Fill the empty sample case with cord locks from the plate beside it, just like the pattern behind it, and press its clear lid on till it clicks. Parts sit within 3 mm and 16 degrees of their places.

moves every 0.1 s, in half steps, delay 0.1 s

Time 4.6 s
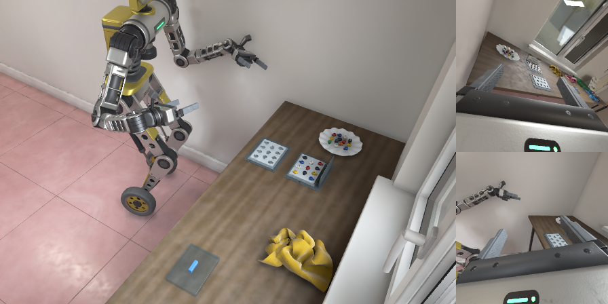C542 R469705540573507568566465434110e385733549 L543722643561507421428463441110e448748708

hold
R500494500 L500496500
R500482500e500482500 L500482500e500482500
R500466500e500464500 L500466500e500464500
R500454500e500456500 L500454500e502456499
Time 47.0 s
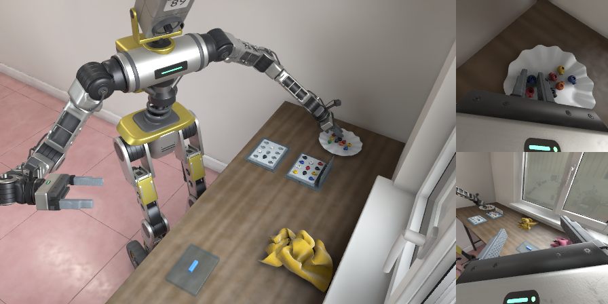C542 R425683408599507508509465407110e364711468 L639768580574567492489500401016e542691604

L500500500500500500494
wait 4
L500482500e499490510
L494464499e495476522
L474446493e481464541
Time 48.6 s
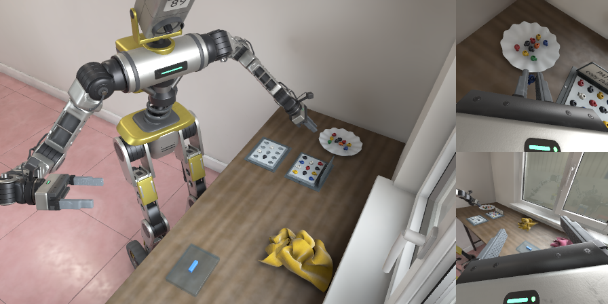C542 R425683408599507508509465407110e364711468 L602754569574567491487501401016e516688621

L392502469498502501500e414522503
L394502468498504501500
L394504468
L395506470500502500500
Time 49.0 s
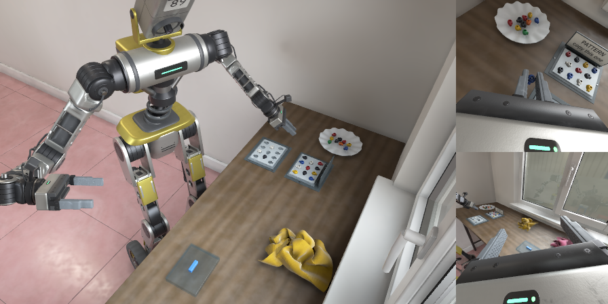C542 R425683408599507508509465407110e364711468 L578754563573567489485500401016e498693622

L396510472
L403518472500502500500e406510475
L416526476e415508471
L441528483
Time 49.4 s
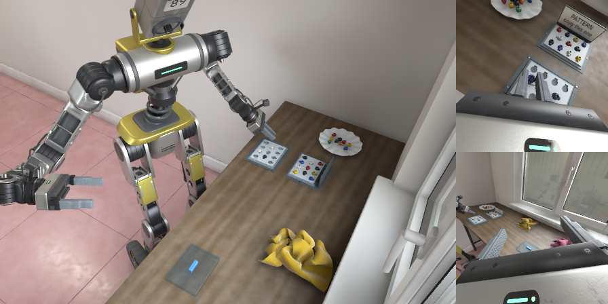C542 R425683408599507508509465407110e364711468 L556757556573567488484500401016e478695618

L467526490
L488518496
L497508499
hold
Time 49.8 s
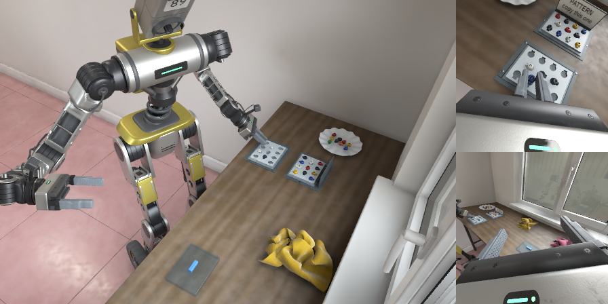C542 R425683408599507508509465407110e364711468 L550761554573567488484500401016e470696614

hold
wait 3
L501500502
hold
hold
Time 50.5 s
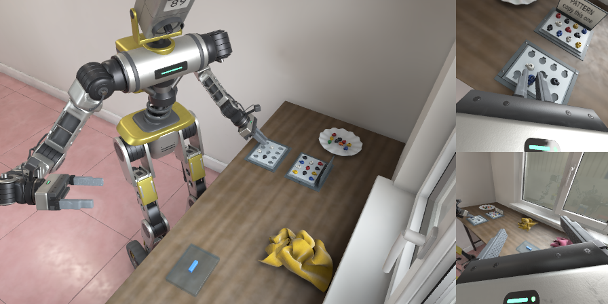C542 R425683408599507508509465407110e364711468 L550761555573567488484500401016e470696614

hold
L500504500500506500500
L500506500500512500500
L499506498500516500500
L499506498500516500500
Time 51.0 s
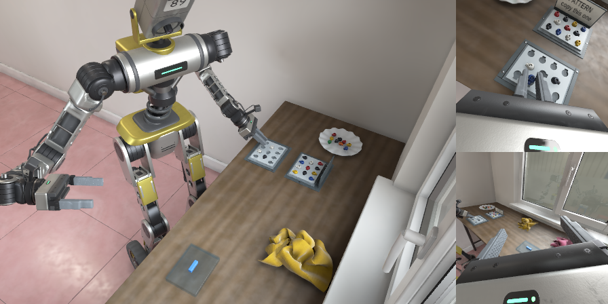C542 R425683408599507508509465407110e364711468 L550762555573567485480500402016e471695616

L499506498500516500500
L499504498498516501500
L499506498500516500500
L499508498500514500500
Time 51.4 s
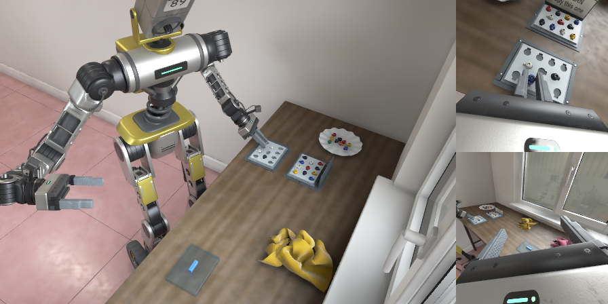C542 R425683408599507508509465407110e364711468 L549763554570567476468500405016e475691620

L501512497500510500500
L502518499
L500514500
L500506500500500500510
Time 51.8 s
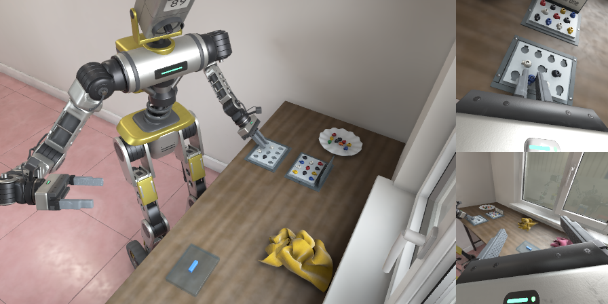C542 R425683408599507508509465407110e364711468 L550766554568567471461500408016e478691621

L500502500500500500505
L500500500
hold
hold
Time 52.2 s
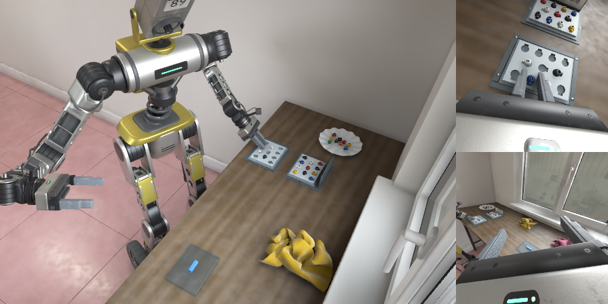C542 R425683408599507508509465407110e364711468 L550767554568567471461500408021e477692620

hold
hold
hold
hold
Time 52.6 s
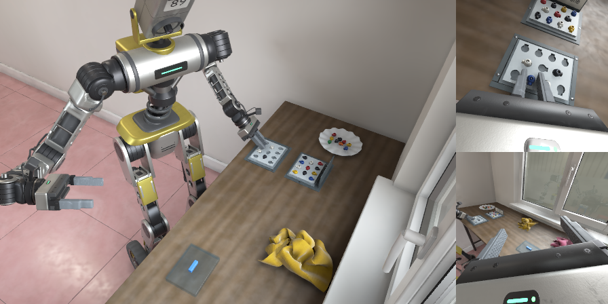C542 R425683408599507508509465407110e364711468 L549767554568567471461500408021e477692620

hold
hold
L500486500
L506472501
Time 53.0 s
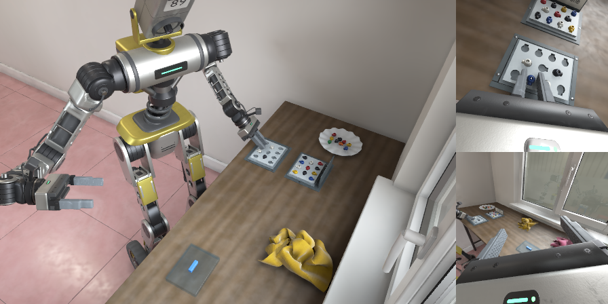C542 R425683408599507508509465407110e364711468 L549767554568567471461500408021e477691620

L533466503499496498500
L564470507499490498500
L586480509499488498500
L596492509499486498500
